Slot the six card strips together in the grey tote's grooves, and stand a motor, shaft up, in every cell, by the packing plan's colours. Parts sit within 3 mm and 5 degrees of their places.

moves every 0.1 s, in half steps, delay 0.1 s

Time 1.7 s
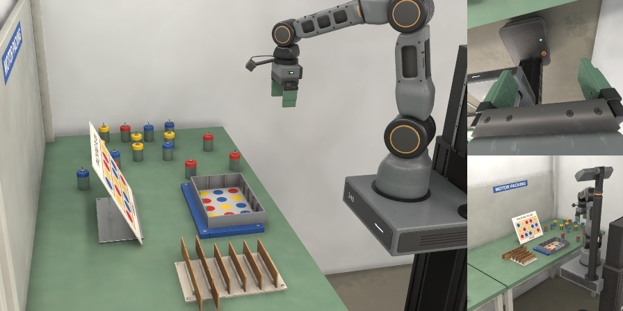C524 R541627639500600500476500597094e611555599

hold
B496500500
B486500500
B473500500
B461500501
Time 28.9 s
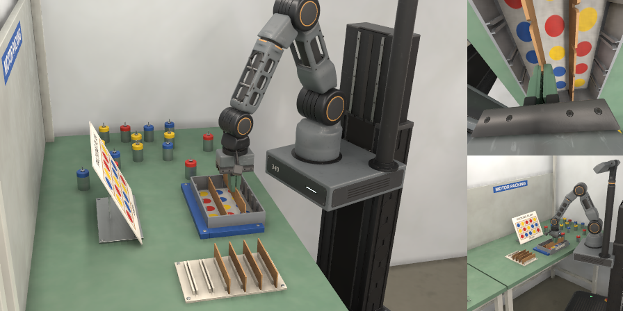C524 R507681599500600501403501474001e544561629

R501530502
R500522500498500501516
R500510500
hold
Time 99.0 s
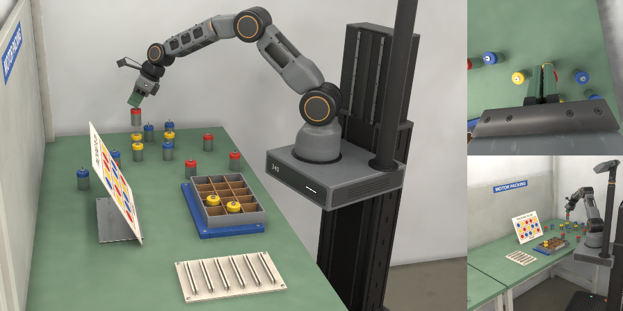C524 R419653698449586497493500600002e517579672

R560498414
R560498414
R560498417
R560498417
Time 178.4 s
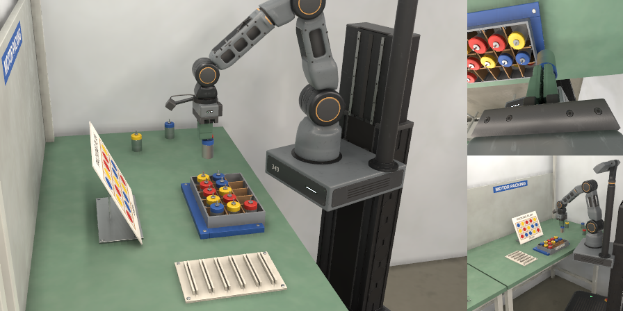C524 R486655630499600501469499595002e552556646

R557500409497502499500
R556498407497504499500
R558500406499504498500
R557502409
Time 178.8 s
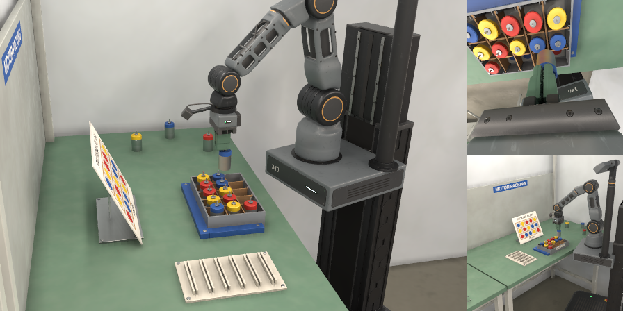C524 R499655610499600500472499596002e558555643

R553514414499502498500
R545526424500504500500
R529540450
R514544474
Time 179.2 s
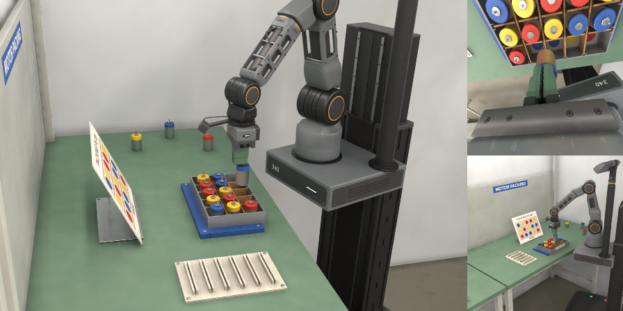C524 R510657594500600501473499596002e558556638

R503528491
hold
hold
hold
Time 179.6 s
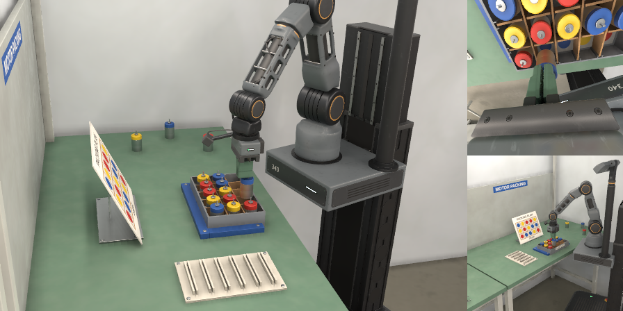C524 R513665589500600501474499597002e555557633

hold
hold
R498510501
R498524501499500498500
R500534500
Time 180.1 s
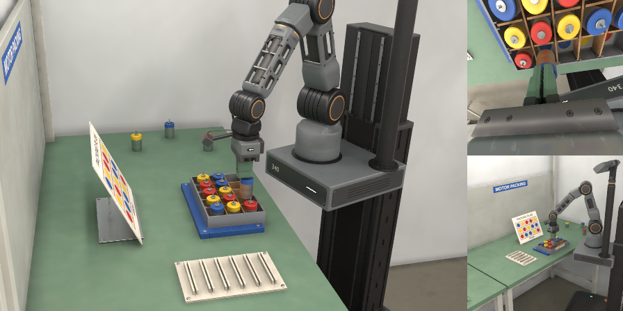C524 R513665589499600500474499597002e554557633

R500538500
R500538500
R501536502
R501526502
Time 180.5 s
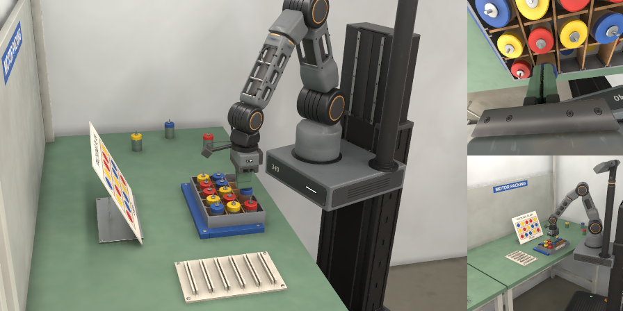C524 R513674589500600500474500597002e550560628

R500514500498502501516
R500504500
R500500500500500500500
R500500500
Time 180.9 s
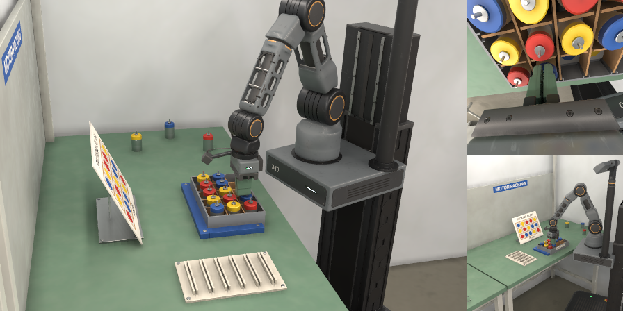C524 R513678589500600499475501597002e548561626

hold
hold
hold
hold
R499474503
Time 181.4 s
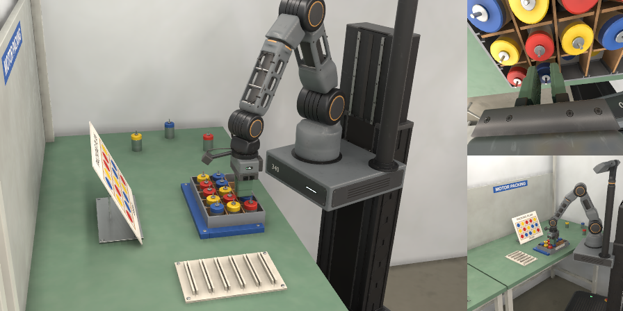C524 R513678589500600500475500597018e548561626

R495452511
R483452536
R469464562
R461480582
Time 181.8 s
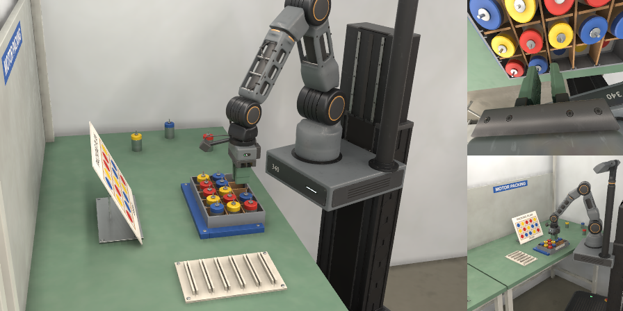C524 R510669594500600499475501597018e552558632

R457494594
R455500598
R453500599
R453500599
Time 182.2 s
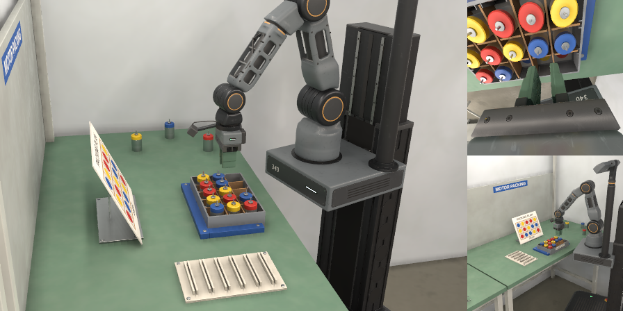C524 R501668615500600499475501597018e552557640

R453502599
R455502598
R455502598
R453502599
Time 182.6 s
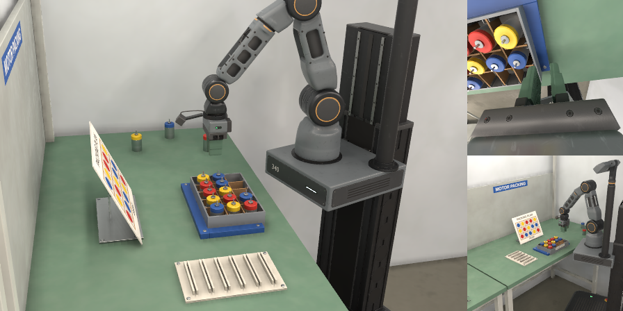C524 R490667636500600499475501597018e548557646

R453500599
R453500599
R453502599
R452504597
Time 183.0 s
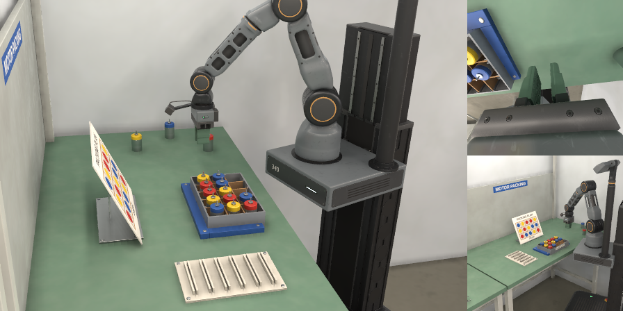C524 R480667657500600499475501597018e541559652

R453502599
R455502598502500499500
R455502598
R452502597
